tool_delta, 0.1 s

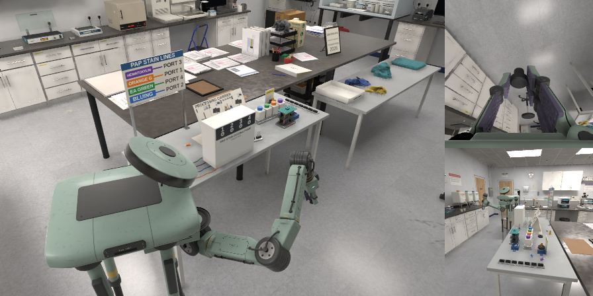R 377 920 1002, 35 92 15, -39 -1 92, 27. Base. Camera 2023, 0 55 83, 100 1 0

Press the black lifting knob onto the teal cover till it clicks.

R499500501500500500473 B519496516
